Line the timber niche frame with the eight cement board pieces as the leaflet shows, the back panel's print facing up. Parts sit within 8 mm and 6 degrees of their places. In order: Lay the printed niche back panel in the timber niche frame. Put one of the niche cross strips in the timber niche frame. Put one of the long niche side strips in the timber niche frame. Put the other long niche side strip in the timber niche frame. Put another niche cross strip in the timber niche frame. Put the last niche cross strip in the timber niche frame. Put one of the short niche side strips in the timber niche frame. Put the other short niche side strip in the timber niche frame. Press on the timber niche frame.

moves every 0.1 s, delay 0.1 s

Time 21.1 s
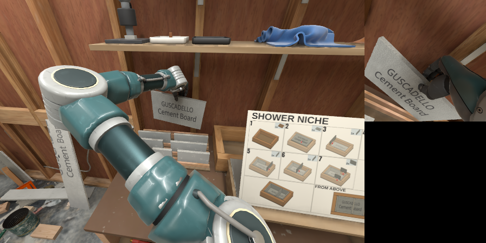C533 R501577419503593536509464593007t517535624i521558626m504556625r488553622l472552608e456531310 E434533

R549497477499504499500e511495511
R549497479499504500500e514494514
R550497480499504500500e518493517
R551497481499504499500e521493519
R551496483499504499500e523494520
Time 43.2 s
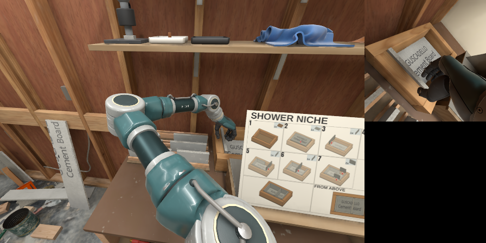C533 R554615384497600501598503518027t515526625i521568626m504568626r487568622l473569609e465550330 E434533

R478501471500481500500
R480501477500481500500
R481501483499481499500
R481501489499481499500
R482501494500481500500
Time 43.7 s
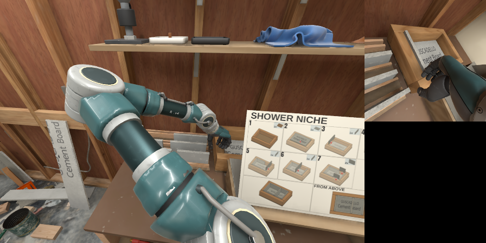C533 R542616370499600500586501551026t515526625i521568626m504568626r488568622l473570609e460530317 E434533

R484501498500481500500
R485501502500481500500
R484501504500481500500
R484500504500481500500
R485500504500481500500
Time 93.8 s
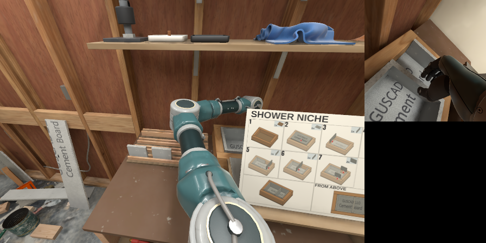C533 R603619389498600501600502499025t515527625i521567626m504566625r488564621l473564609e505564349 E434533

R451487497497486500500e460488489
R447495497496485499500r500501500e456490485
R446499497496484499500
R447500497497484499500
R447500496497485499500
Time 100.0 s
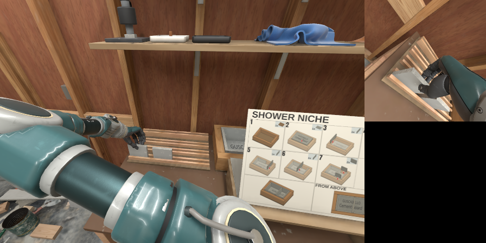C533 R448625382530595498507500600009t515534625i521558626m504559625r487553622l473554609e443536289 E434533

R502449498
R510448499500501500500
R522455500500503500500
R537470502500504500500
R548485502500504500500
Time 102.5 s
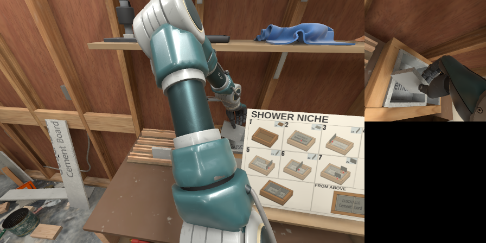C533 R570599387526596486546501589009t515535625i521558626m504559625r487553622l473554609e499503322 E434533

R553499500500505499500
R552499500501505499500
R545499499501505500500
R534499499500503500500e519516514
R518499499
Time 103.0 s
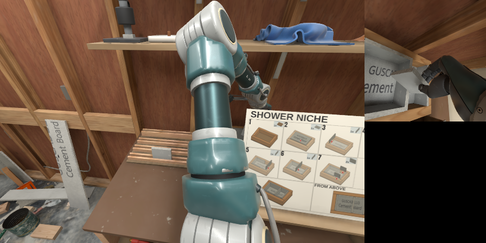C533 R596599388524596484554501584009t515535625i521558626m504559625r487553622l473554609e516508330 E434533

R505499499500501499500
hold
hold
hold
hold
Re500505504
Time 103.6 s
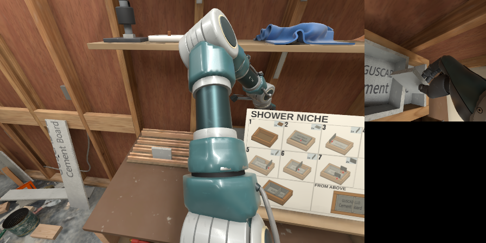C533 R599599388525595483555501584009t515535625i521558626m504559625r487553622l473554609e518511332 E434533

Re494509508
Re489515511
Re487519513
Re486521514
Re485523514
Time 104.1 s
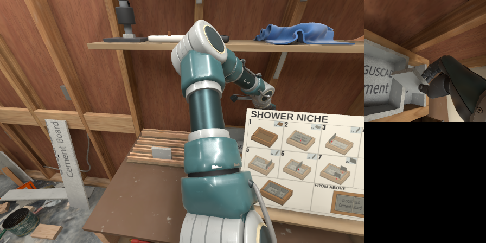C533 R599599388525595483555501584009t515535625i521558626m504559625r487553622l473554609e513515335 E434533

Re485526514
Re486529514
R499499498e487531514
Re488534514
R500500498e490535513
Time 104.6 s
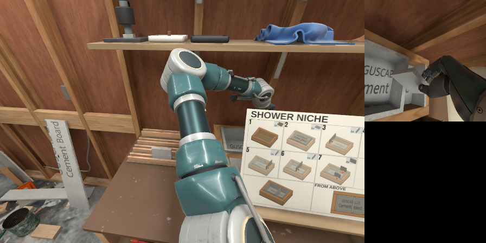C533 R599599388525595483555501584009t515535625i521558626m504559625r487553622l473554609e504528341 E434533

R500500499e493537512
Re494537510
R500500498e498537509
Re500537508
Re503537507
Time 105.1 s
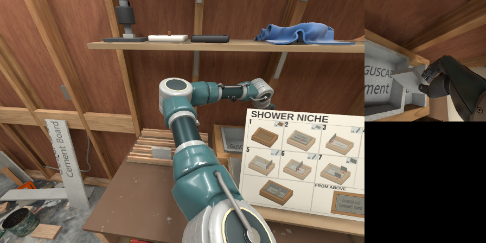C533 R599599388525595483555500584009t515535625i521558626m504559625r487553622l473554609e499546346 E434533

Re504537505
R500500498500500501500e506537504
hold
R501500498e510533501
Re510531501
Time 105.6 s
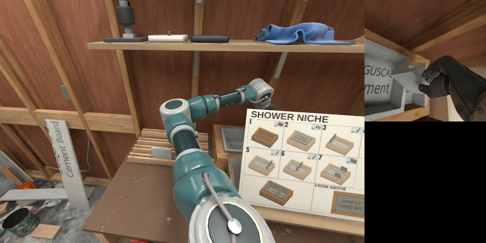C533 R599599388524596483555501584009t515535625i521558626m504559625r487553622l473554609e499564348 E434533

hold
hold
hold
hold
R510499504500500499500
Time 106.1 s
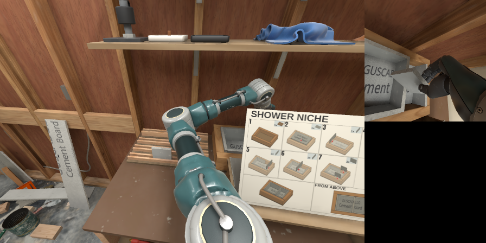C533 R599599388524596483555501584009t515535625i521558626m504559625r487553622l473554609e501571349 E434533

R521499510500500497500
R530500513500500496500
R533500515500501496500
R533499515501501496500
R529500513501500496500
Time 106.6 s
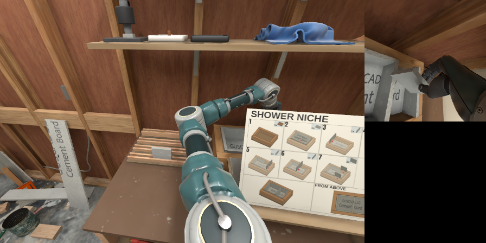C533 R612599395529594482555498583009t515535625i521559626m504559625r487553622l473554609e512571350 E434533

R519507508t499507498r500498499
R508515503
R501518502501496499500
R499516504501492499500
R500514505501490500500
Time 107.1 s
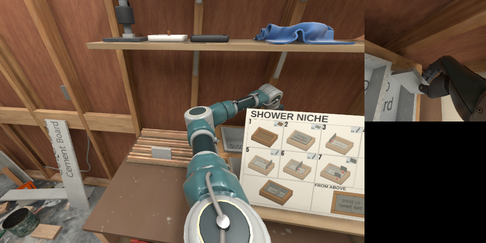C533 R620606399533593485552496585009t514534625i521558626m504559625r487552622l473554609e519571350 E434533

R501513506501489500500
R501512506501488500500
R500511506501488500500
R500511506501489500500
R500512507501489500500
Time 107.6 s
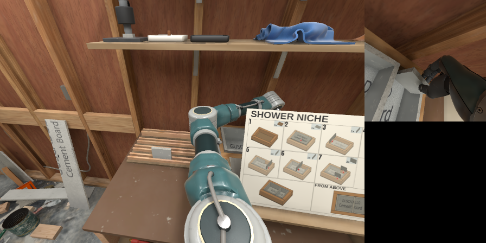C533 R620613404535593493533494594009t514534625i521558626m504559625r487552622l473554609e522571350 E434533

R501512507501489499500
R501511507501488499500
R501511507500488500500
R501511506500490500500
R501511506501493500500
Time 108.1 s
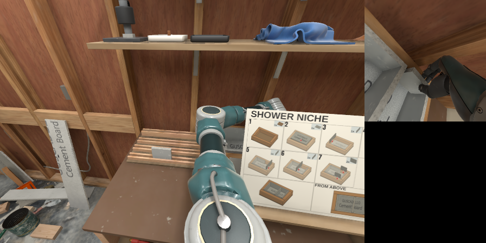C533 R621620409537593501512494599009t514534625i521558626m504559625r487552622l473554609e528570350 E434533

R500510505501496500500
R499505503
hold
hold
hold
hold
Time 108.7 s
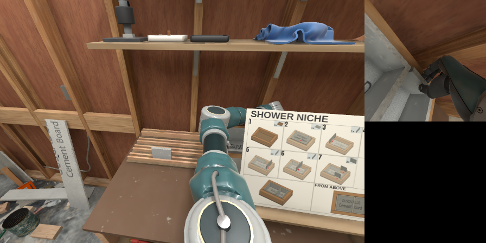C533 R621623411537593504507493600009t514534625i521558626m504559625r487553622l473554609e531570349 E434533

hold
R498500498
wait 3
Rt500505499i500497499r500499500
R499501498t500502500i500499500
Rt500499500i500501500m500501500r500501500l500501500
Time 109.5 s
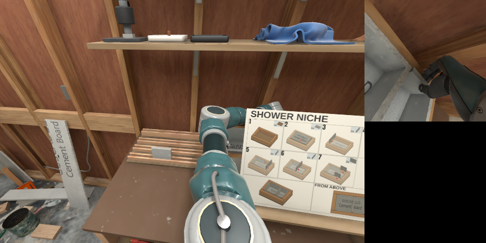C533 R621624411537593504507493600009t514534625i521558626m504559625r487553622l473554609e531570350 E434533

Rt500499500i500502500m500502500r500502500l500502500
R499500499t500498500i500502500m500503500r500503500l500503500
R499497499t500498500i500503500m500503500r500503500l500503500
R499486499t500495499i500507500m500505500r500507500l500506500
R496476498t500493499i500508499m500507500r500513500l498512500
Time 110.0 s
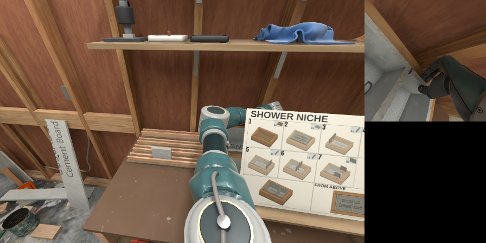C533 R621623411537593504507493600014t514532625i521561626m504562625r487555622l473557609e531570350 E434533

R480474494500500502500t501495499m500505500l499511500
R463478490500500505500i500502500l500508500
R453486488499500506500t501500500
R449493487499500506500
R447497487499500506500r501500500
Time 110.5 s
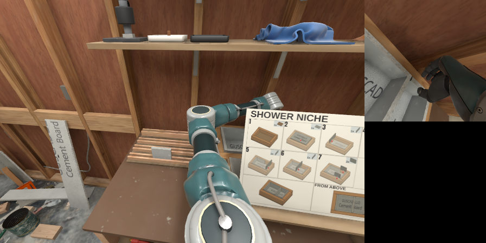C533 R607612408532595504507493600027t515526624i521568626m504568625r487568622l473570609e518570350 E434533

R448498487499500507500e459495495
R448498487499500507500
R448499486500500507500
R448499486500499506500
R449499486499499506500
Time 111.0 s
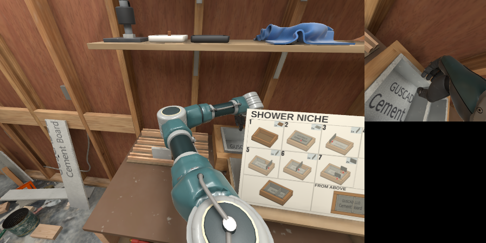C533 R579611402520598504508494600026t515526624i521567626m504568625r488568622l473570609e494569347 E434533

R449500486499500507500
R449500486499500507500
R449500486499500506500
R449500486499500506500e464491477
R449501485499500507500e467491475
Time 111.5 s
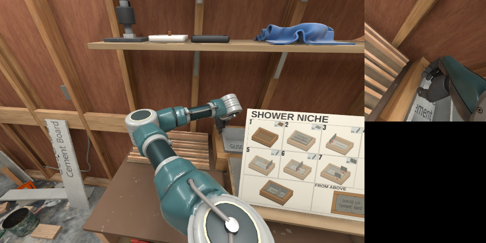C533 R550611395509599504507496600026t515526624i521567626m504568625r488568622l473570609e472567337 E434533

R450501485499499507500e468493474
R450502486499499506500
R449502486500500506500
R449502486500500506500
R449503486499500506500
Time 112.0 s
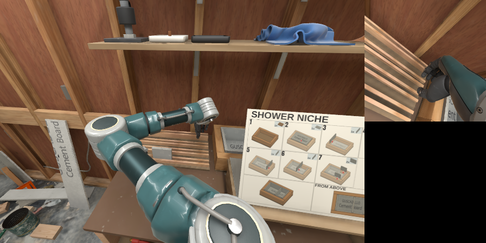C533 R522612388498600503507497600026t515526624i521567626m504568625r488568622l473570609e454564321 E434533

R450504486499500506500
R450504486500500506500e481490465
R450503486500500506500e484475465
R452503487500499506500e490462469
R459503489500499505500e496461476
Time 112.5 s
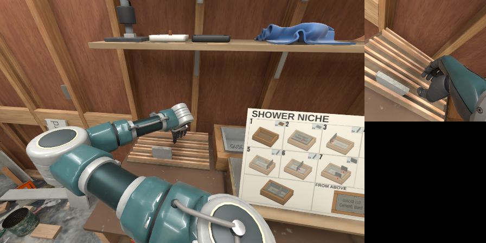C533 R494615381487599502508499600026t515526624i521567626m504568625r488568622l473570609e442558300 E434533

R468502491499500504500e500467482
R482500494e501479490
R494500497500500501500
hold
hold
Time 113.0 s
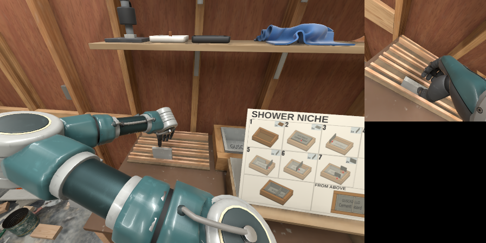C533 R479616378481598501507500600026t515526624i521567626m504568625r488568622l473570609e441544292 E434533

hold
hold
R502499499
hold
R502499499
hold
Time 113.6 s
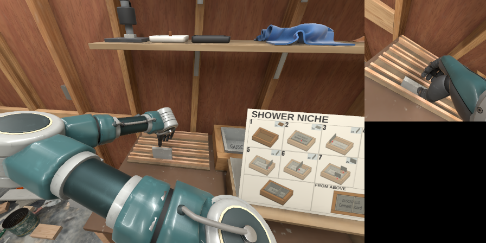C533 R480616378481598501507500600026t515526624i521567626m504568625r488568622l473570609e441544292 E434533

hold
hold
R501508499501500501500t500501500i500499500r500496500l500496500e503498507
R501517500501500502500t500506499i500496499m501499500e505497512
R501521501t500502500i500497500m500498500r500497500l500498500e506497514
R500520500500500501500t500502500i500498500m500499500l500499500e506497513
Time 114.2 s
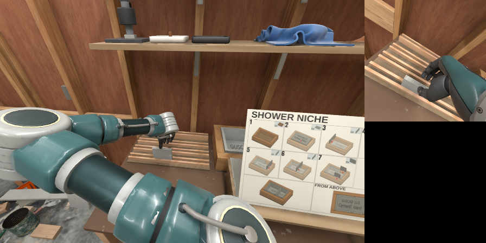C533 R480621378479598502507500600022t515529624i521565625m504567625r488565622l473567609e442543295 E434533

R500516499t500503499i500498499m500498499e505498511
R501511498t500501500i500499500m500499500e504500508
R501505498t500504499i500498500m500499500e502501505
R501501498m500499500e501501503
Rt500499500i500501500m500498500
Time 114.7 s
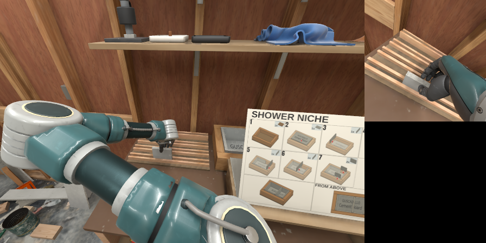C533 R480628378478598502507500600017t515532624i521563625m504565625r488564622l473566609e444542299 E434533

Rt500497501
Rt500499501i500498500m500498500r500496500l500497500
Rt500503500i500496500m500495500r500494500l500495500
Rt500504500i500495500r500494500l500495500
Rt500504500i500495500m500495500r500494499l500494500
Rt500503500i500495500m500495500r500494500l500494500
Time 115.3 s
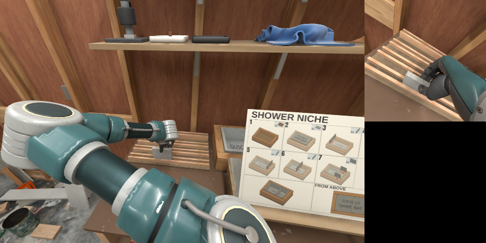C533 R480628378479598502507500600012t515533624i521560625m504560625r488559622l473562609e444542299 E434533

Rt500499500i501500500m500495500r500494500l500494500
Rm500497500r500500499l500495500
Rt500507498i500497499m500500499r500498499
Rt500509498i500496499
Rr499500500
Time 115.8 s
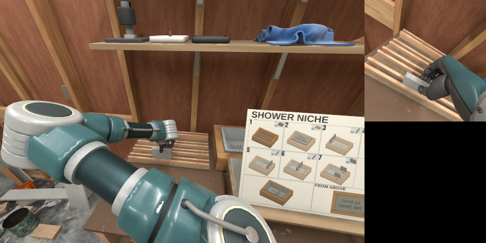C533 R480628378479598502507500600011t515532625i521558625m504556626r488555622l473554610e444542299 E434533

Rt500506499r500499500
hold
Rr501498499
R500498499
R500487499e509478502
R500473499e519454502
R502458498e531435498
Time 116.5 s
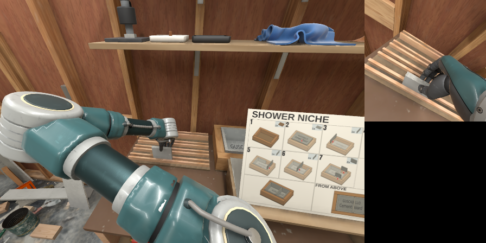C533 R480624378479598502507500600010t515533625i522558626m504557625r488555622l473554610e446538299 E434533

R503449499500501500500e537433492
R511448502500504500500t500506498i499496499r500499500e535445490
R521454507500509500500e529462493
R532471512500514500500e522479504
R541486515500517500500e517492515
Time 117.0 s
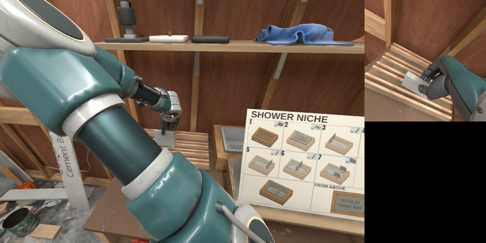C533 R486600381478598504516500599009t515533624i521558626m504557625r488555622l473553610e462508295 E434533

R545495515500518500500e513499520
R545497514501518500500e512502521
R544498512501519500500e511503521
R544498510500519500500
R544499509500519500500
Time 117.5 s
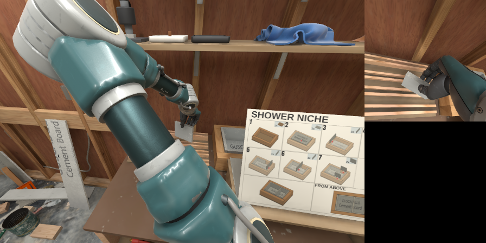C533 R509598389480597511549500587009t515533624i521558626m504557625r488555622l473553610e470506303 E434533

R544499508500519500500
R544498506500518499500
R544499504500518499500
R543499503501519500500
R542498502501519500500
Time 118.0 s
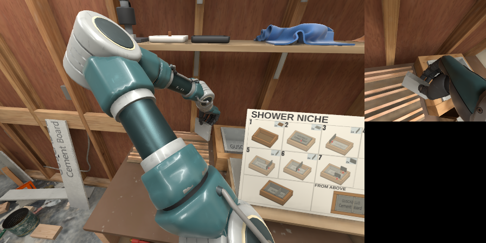C533 R533598394485598516576501565009t515533624i521558626m504557625r488555622l473553610e472513314 E434533

R542498500500519500500
R541499499500519500500
R541499498500519499500
R540499496500518499500
R539499495500518500500e513524522
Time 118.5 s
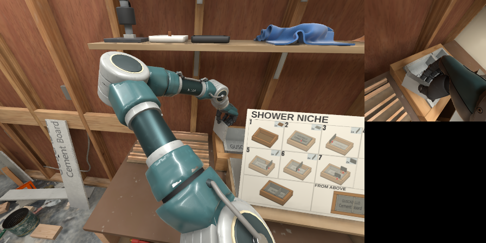C533 R556598394492598520594500534009t515533624i521558626m504557625r488555622l473553610e472527326 E434533

R538499494501519500500e515524521
R537499493501519500500e516525521
R535498493500519500500e518524520
R534498492500518500500
R534499491500518500500
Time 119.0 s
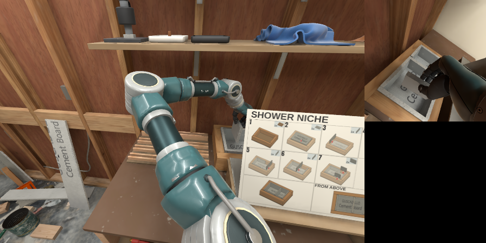C533 R576598392499598522600501500009t515533624i521558626m504557625r488555622l473553610e479539337 E434533

R533499490500519499500
R531500490500519499500t499506499m500500501
R529500489500518500500
R529499488500518500500e528512512
R527499488501519500500i500495498m500499499
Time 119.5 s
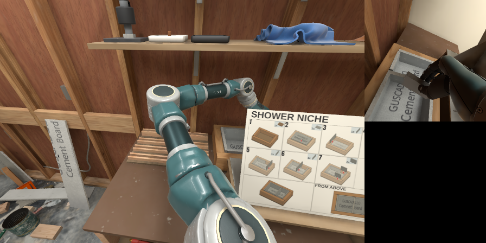C533 R593598387507598520594500465010t515533625i521558626m504558626r488555622l473553610e490551344 E434533

R525499488501519500500
R524499489500518500500
R523499489500518500500
R522500488500518501500
R521500488500518501500
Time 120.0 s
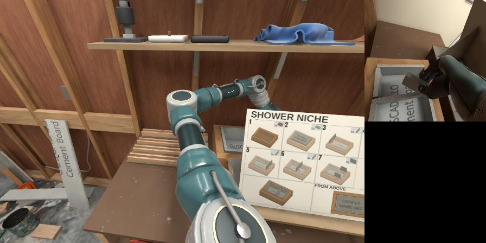C533 R606598381514598517576500435009t515533625i521557625m504557625r488555622l473553610e504556349 E434533

R519500489500518500500
R518499489500518500500
R516499490500515500500
R512500492500512500500
R506500495
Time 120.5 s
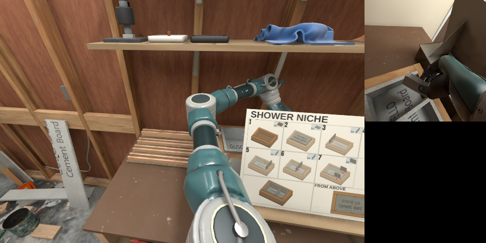C533 R616598376518598511552500414009t515533625i521557625m504557625r488555622l473553610e519560350 E434533

R501499497501502500500
hold
R499499499
R500500499
R499503498501501502500
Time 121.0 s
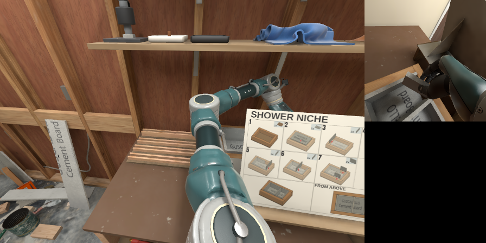C533 R617598376519598511548501413009t515533625i521557625m504557625r488555622l473553610e522560350 E434533

R498507497503502503500e506497500
R499513497503503502500t500506498i500496499m500500501r500498499e504497499
R499518496502503501500
R499517495500506501500m500499499
R499514493499509500500
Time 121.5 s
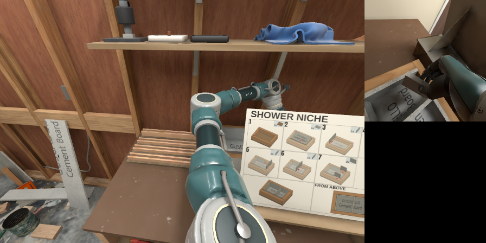C533 R617605375516598514544506410010t515533625i521557626m504558626r487555622l473553610e523559350 E434533

R499512492500511500500
R498511492500511500500
R498511492499511500500
R498511492499511500500
R498511492500511500500
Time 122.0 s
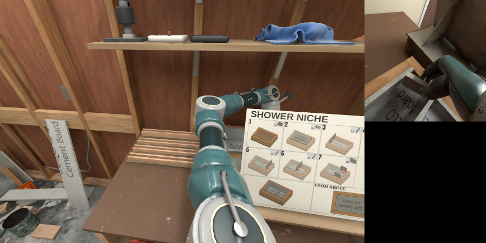C533 R616612371518598509525504403009t515533625i521557626m504557625r487555622l473553610e526561350 E434533

R498511492500510500500
R498512492499511500500
R499512492499511500500
R498511492500510500500m500500501
R498510491500510500500
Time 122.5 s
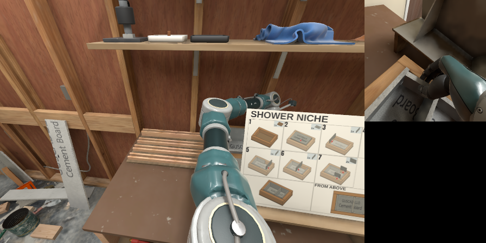C533 R615619368520598504505503400009t515533625i521557626m504557625r487555622l473553610e531563350 E434533

R498510491500507500500m500499500
R498510492500504501500
R498506495
R499501497500500500500
hold
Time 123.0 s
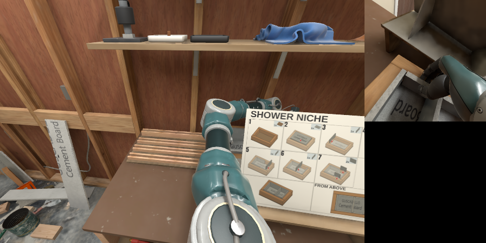C533 R615624365519598502495502400009t515533625i521557626m504557625r487555622l473553610e533564349 E434533

hold
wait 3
R498499499
hold
hold
hold
